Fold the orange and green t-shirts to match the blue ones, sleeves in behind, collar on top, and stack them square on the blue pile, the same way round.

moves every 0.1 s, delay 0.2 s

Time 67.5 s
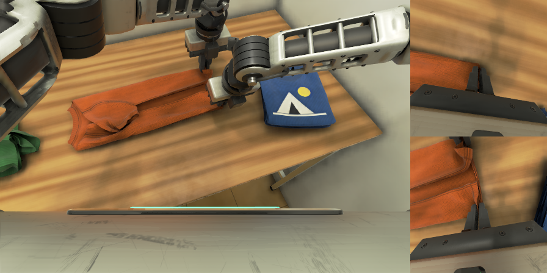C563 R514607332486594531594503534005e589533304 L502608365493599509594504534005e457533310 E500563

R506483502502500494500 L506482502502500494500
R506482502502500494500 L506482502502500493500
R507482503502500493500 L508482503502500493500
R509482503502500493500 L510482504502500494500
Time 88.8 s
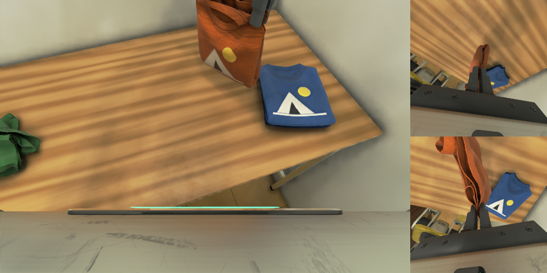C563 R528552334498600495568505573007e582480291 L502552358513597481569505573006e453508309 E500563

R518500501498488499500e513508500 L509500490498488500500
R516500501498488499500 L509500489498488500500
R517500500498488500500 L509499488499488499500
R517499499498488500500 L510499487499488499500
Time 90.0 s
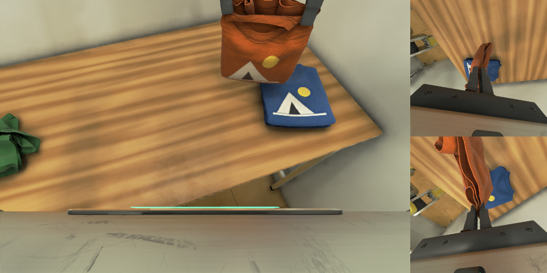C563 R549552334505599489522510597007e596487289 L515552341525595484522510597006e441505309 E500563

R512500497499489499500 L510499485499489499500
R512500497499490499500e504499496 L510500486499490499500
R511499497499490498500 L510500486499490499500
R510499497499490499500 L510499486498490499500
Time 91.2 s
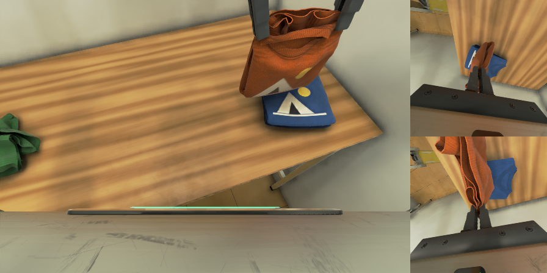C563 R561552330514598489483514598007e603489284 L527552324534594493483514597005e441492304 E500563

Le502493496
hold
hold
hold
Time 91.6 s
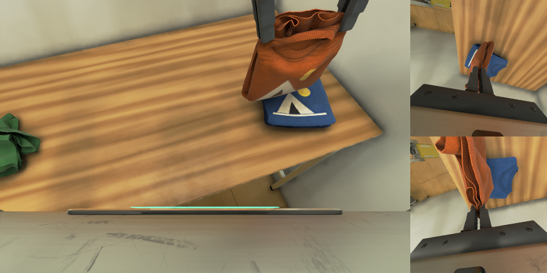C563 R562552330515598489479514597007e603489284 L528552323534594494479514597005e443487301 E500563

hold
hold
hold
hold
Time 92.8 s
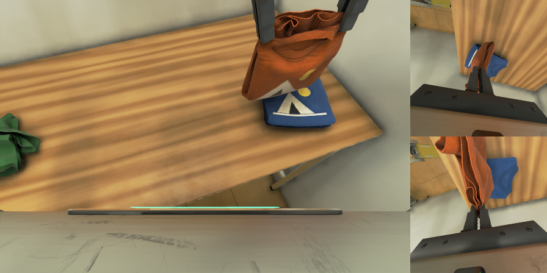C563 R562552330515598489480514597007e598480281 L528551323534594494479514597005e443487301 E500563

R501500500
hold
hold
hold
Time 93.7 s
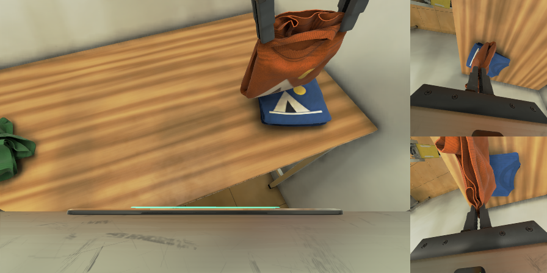C563 R563552330515598489480514597007e598480281 L528552323534594494479514597005e443487301 E500563

R500500499 L500500499 B500500454
B500500470
hold
R498500501 L498500501
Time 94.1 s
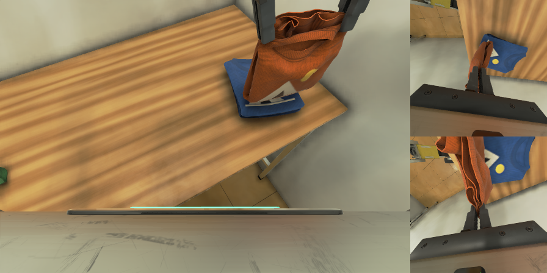C563 R562552330514598489480514597007e598480281 L528552323534594494479514597005e443487301 E500563

hold
hold
hold
hold
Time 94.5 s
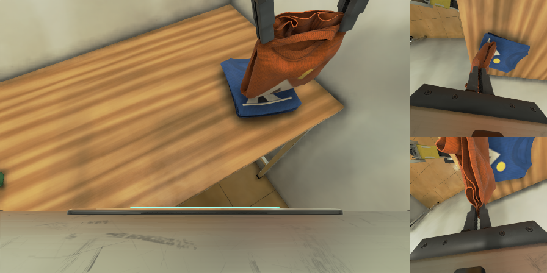C563 R562552330514598489479514597007e598480281 L528552323534594494479514597005e443487301 E500563

hold
hold
hold
hold
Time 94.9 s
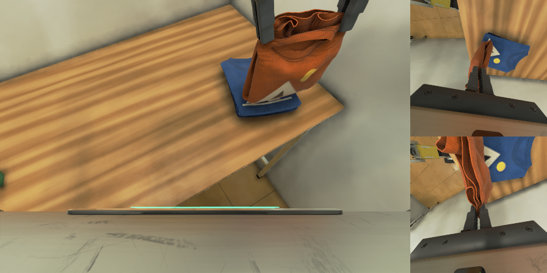C563 R562552330514598489479514597007e598480281 L528552323534594494479514597005e442487301 E500563

hold
hold
hold
hold
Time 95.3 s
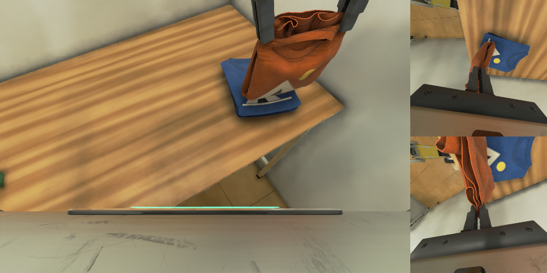C563 R562552330514598489479514597007e598480281 L528552323534594494479514597005e442487301 E500563

hold
hold
hold
hold
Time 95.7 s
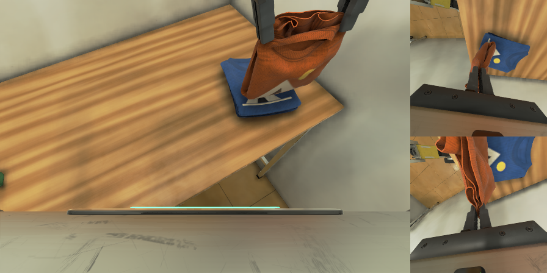C563 R562552330514598489479514597007e598480281 L528552323534594494479514597005e443487301 E500563

hold
hold
hold
hold
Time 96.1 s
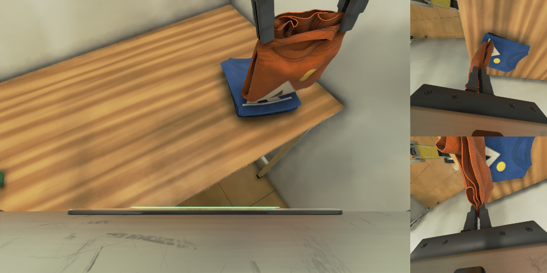C563 R562552330514598489479514597007e598480281 L528552323534594494479514597005e443487301 E500563

hold
hold
hold
hold
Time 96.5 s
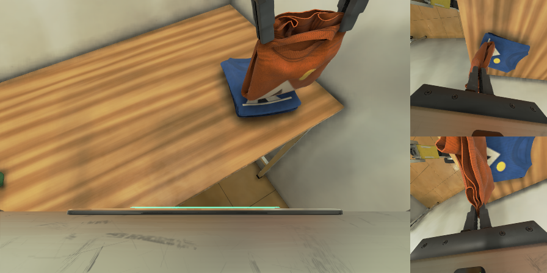C563 R562552330514598489479514597007e598480281 L528552323534594494479514597005e442487301 E500563

hold
hold
hold
R501502496 L501500495
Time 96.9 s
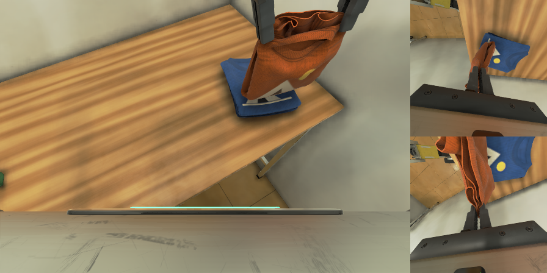C563 R562552330514598489479514597007e598480281 L528552323534594494479514597005e442487301 E500563

R501503491500500501500e510506496 L501501490500500501500e503492495
R501505488e513509496 L502501488500501502500e506488493
R502507489499500502500e512509497 L502502489e507489494
R502508493e510509499 L501504493499500501500e505494496
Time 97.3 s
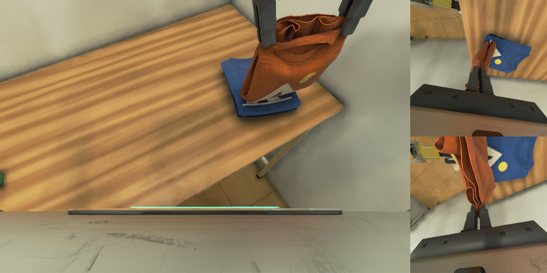C563 R563553327513599489479513597007e601482280 L528552319533594494480514597005e444484299 E500563

R500509496499501501500e508510501 L500505496499500501500
R500511498e506510503 L500508499
R500511500e504509504 L500510501e504499499
R500511502e503509504 L499510502e505498498
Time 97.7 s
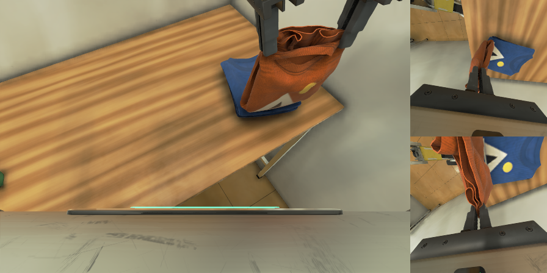C563 R563557325512599488480514597007e605487280 L529554317532595493480514597005e445483299 E500563

R500509503e502509504 L499508502e504498499
R499505502 L500506502
L500502501
R500500500
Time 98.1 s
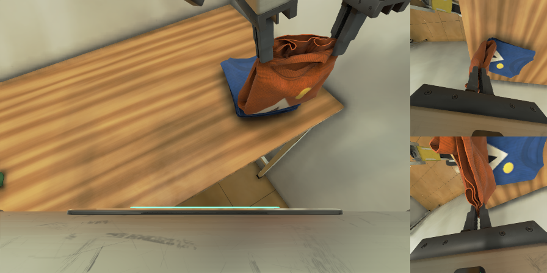C563 R563561325512599488480514597007e606490282 L528558318532595493480514597005e447482298 E500563

hold
hold
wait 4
R498500505 L498501506
R496501510e496506509 L496501511
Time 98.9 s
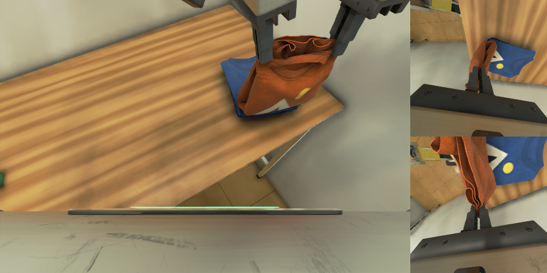C563 R563561325512599488480514597007e606490282 L528558318532595493480514597005e447482298 E500563

R495502514e495510512 L495502515
R495503516500499499500 L495503517500500499500
R495504517 L494504518
R495505518499500499500 L494505519499500499500
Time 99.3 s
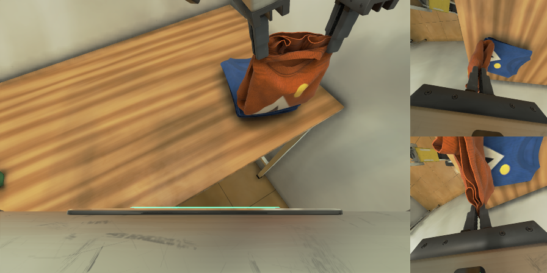C563 R561561330512599488480515597007e603492286 L527559323532595493480514597005e446485300 E500563

R495506519 L494506521
R495507520500500499500 L494507522499499499500
R494508520500499499500 L494509522
R495510521499500499500 L495511522499500499500
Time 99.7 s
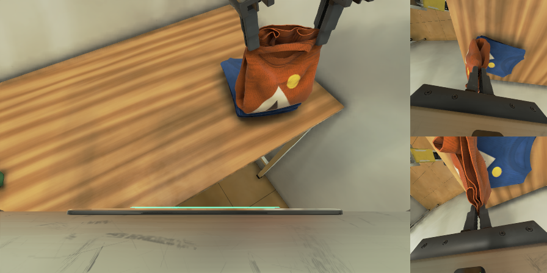C563 R559564338513598487480516597007e597494293 L524561332533594491480516597005e445490303 E500563

R496513521499500499500 L496513522499500499500
R496514521499500499500 L496515522499500499500
R496515520499499499500 L496517522499500499500
R496516519499499499500 L496518521
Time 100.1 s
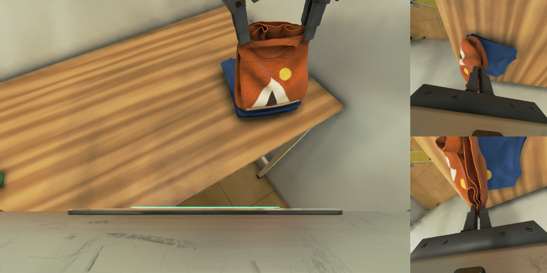C563 R557568347515598485480518596007e589499299 L522566341535593490480518596005e446498306 E500563

R497518518499500499500 L496518519499499499500
R497518517 L497519518
R498519516500500499500 L497521517500500499500
R498520515500499498500 L498521516500500499500
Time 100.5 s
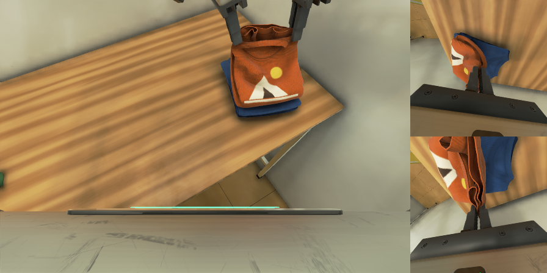C563 R555576355516597483480520596007e582506305 L520574350536593488480520596005e449507309 E500563

R498520512 L498521513
R499519510 L499521510
R500518509500500500500 L499520509
R500518507 L499519508
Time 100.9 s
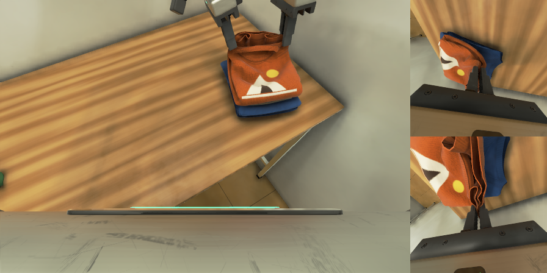C563 R554584361518597483480521596007e575513308 L520583356537592488480520596005e453516311 E500563

R499518505 L499519506
R500516504 L499518505
R500515504 L500516503
R500513503 L500513502
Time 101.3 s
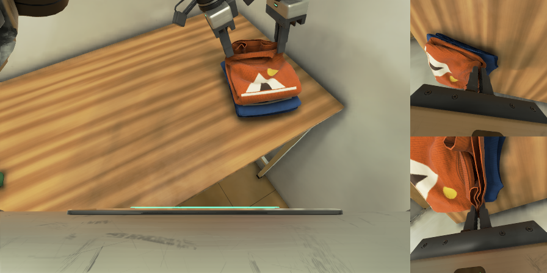C563 R554592364518597483480521596007e571519310 L519592359537592488480520596005e457523311 E500563

R500508501 L500508501
L500503500499500500500
L500501500
hold
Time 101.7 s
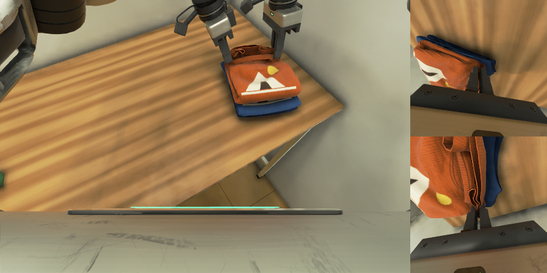C563 R554596365518597483480521596007e570522310 L519596360537592488480520596005e458526311 E500563

L500501500500500500500
hold
hold
hold
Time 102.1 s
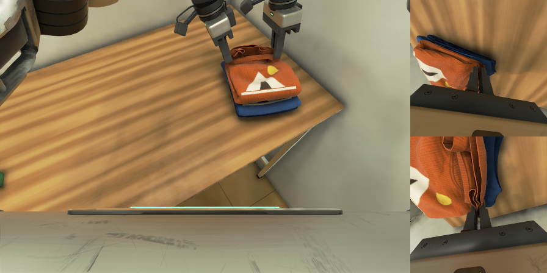C563 R554596365518597483480520596007e570522310 L519596360538592488480521596005e458526311 E500563

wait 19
R500501502500500500509 L500501502500500500510
R500500505500500500525 L499501505500500500527
R499500508 L498500508
R498499509 L499499509
R497499509 L499499509501500500497
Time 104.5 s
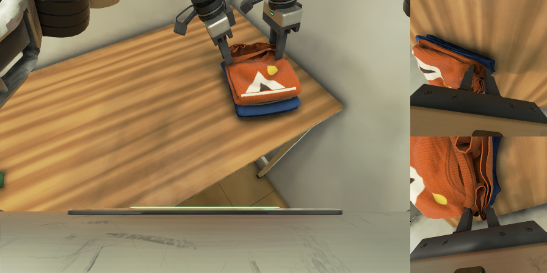C563 R554596366518597483480521596032e567523311 L519596362538592488480521596033e460528310 E500563

R498500509502500500500 L498500509502500501500
R498501509504500500500 L497501510503500501500
R498501511505500501500 L498502512504500501500
R497502513505500501500 L498502512506500501500
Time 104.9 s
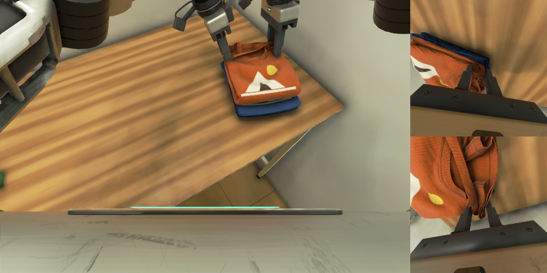C563 R553596370517597485480519596032e563526311 L518596366537592489480519596030e465531309 E500563

R497503513506500501500 L498503512507500502500
R497502513507500501500 L496501513507500502503
R498501513507500502500 L498501512507500501500
R498499512507500502500 L498499513507500501500
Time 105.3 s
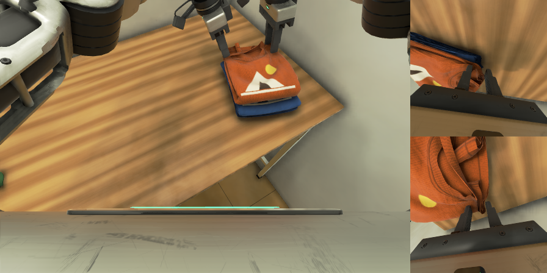C563 R552597375516598493480511597032e561527311 L517597371535594498480510597030e467532308 E500563

R498496510507500501500 L497496512507500501500
R498489508506500501500 L498490508506500501500
R499482504505500501500 L498482504505499501500
R499477496504500501500e520471496 L499476495503500501500
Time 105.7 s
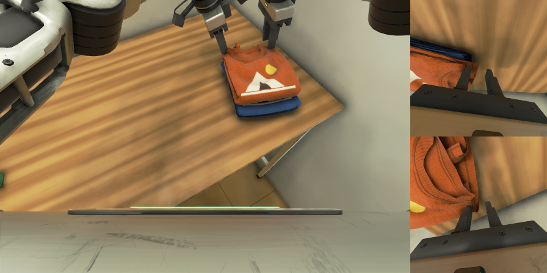C563 R551596380514599503480500598032e563525311 L516596376534594507480500598033e464529309 E500563

R500473487 L500472487502500501500
R500471479501500500500 L500471479
R501473475 L501473475
R501484482 L501484482
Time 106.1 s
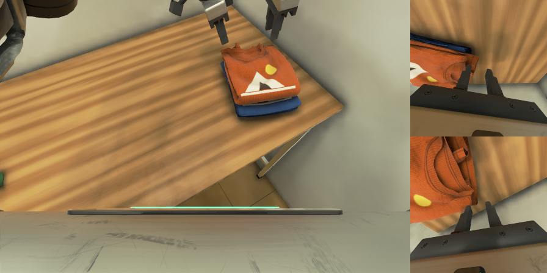C563 R551585377513599508479495598032e573511308 L516585373532594512479495598033e454514310 E500563

R500495493 L501495493
hold
hold
hold
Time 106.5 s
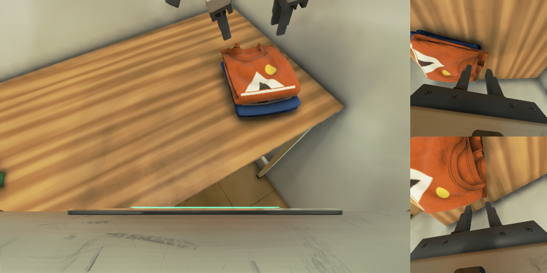C563 R551579371513599508479495598032e578506306 L516579367532594512479495598033e451508310 E500563

R500500500
R500500499500502501504 L497498499500502501500
R499500497499506501500 L493494496500505502500
R498500496499509500504 L490491493499508503503
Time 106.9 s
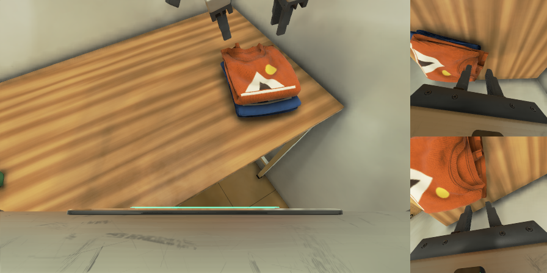C563 R551579371513599508480495598032e578506306 L516579367532594511480495598033e451508310 E500563

R497500494499511500500e501504501 L487489491499509504500
R498500493499512501506e504505501 L485488491499510505500
R498500492498513501500 L485488489498511505500
R498500491498514501506 L483487489498512506503
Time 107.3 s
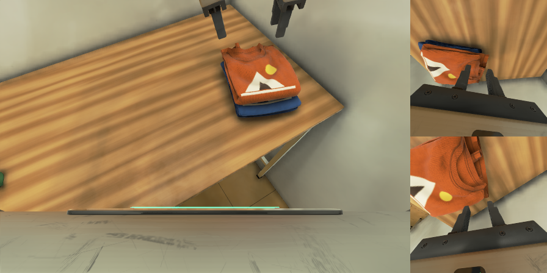C563 R550579369513599505494496600046e578507306 L511575364529596507491495600036e447504309 E500563

R497500490498515501500 L482487488498513506500
R497500490498516501507 L481488487498513506500
R497500489498516501500 L481489487499514505500
R497500488498517501508 L480490487500516504503
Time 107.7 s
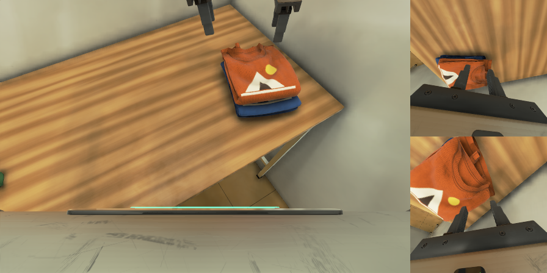C563 R549579365512599499516499599059e579507306 L503569359521598500510498599039e443500307 E500563

R496500487498518501500 L480490485501516503500
R496500486498518501507 L479490485502516503500
R497500486498518501500 L479490485502517503500e481487491
R497500486497518501507 L479490485501517502503e482488491
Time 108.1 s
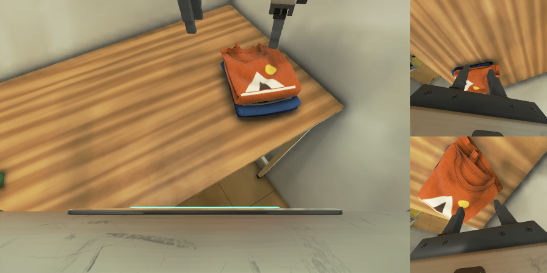C563 R547579360509599493541502591074e581506305 L495565353515599496533498594042e435496305 E500563

R496500485497518501500 L479491485501517502500
R496500485498519501506 L479492485502517503500
R496500485498518500500 L480492485502517503500
R496501484498518499503 L480492485502517502500
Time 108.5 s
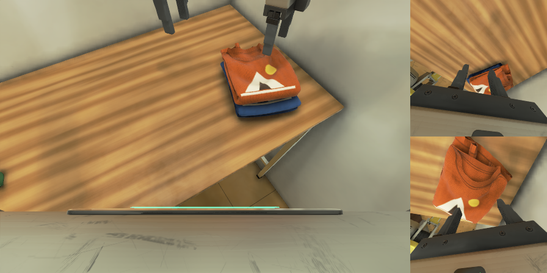C563 R546579354505599488564506577087e584504304 L486561346510599496556498583045e427491300 E500563

R496503484498517497500e506499497 L480493486501516502500
R497504485499516497503e506502498 L481494486501515502503
R497506485499516497500 L483495486502515502500
R496507485499516497503 L483496487502514502500
